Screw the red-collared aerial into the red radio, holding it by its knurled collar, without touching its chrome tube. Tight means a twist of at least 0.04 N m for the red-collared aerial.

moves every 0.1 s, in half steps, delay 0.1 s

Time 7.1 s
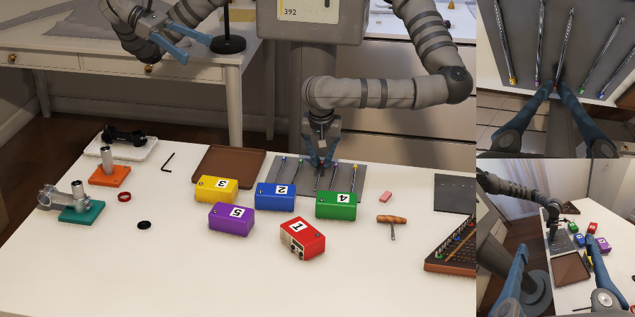C533 R467670655585536462460496408124e419703742 L547749635506597524403500524010e626687626

hold
hold
R508508484502500501460 L501484498497502503500
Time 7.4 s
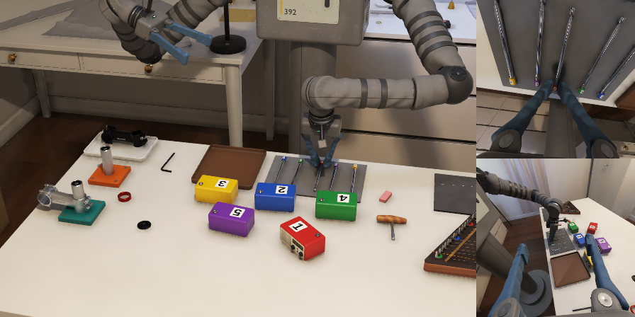C533 R467670655585536462460496408124e419703742 L547749635506597524403500524010e626687626

R519518465501502503460 L499466493492504507500
R530530439503504503460 L498444481484510517500
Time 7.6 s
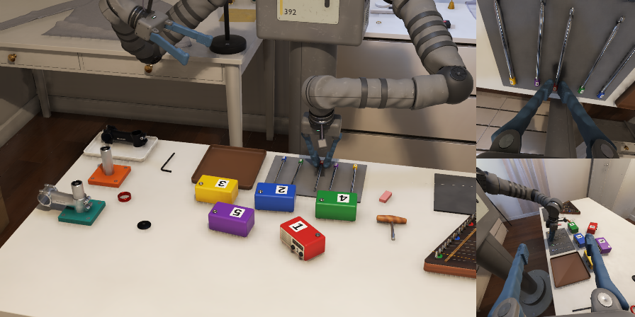C533 R467671653585537462460497408124e419703740 L547747635505597522403499525010e627686626

R541540420502504505500 L495430467476516524500
R548546405504506506460e517514431 L492426450469522530500
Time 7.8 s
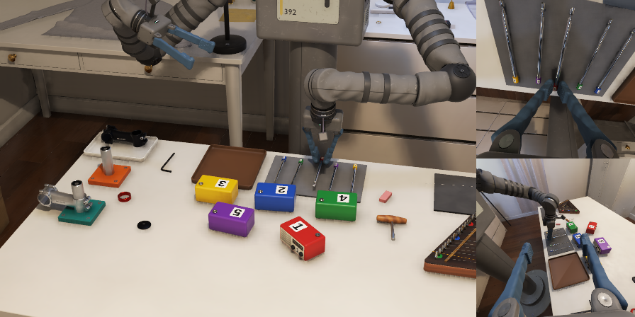C533 R469673650584538462460497409092e419703739 L547744634502598519404497527010e628685626

R554550397504506506460 L490430436465524532500
R556552394504506506460 L489438424465524532500
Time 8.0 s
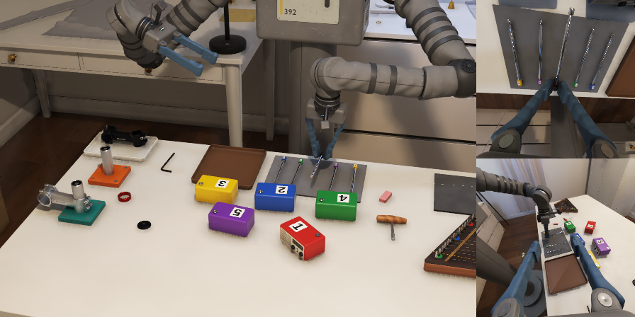C533 R474678640583540461458497409045e421704731 L546737629493599508407490535010e634681626

R557554392504506506465 L490446416467524533500
R557556392504506506500 L488454411466524535500
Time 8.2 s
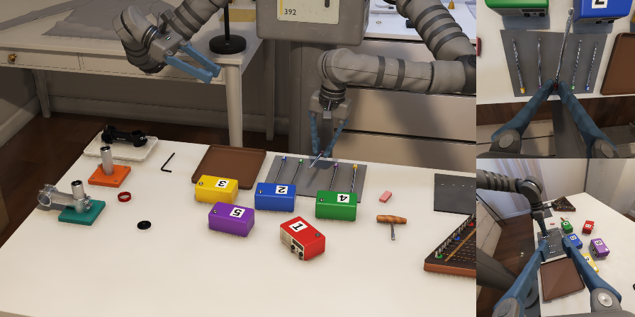C533 R478682632582541461458498409010e423705724 L545732623484599500411486542010e638679627

R557556392504508506500e540514419 L488462406464524534500
R557556392504508506500e544514419 L488468406464524534500
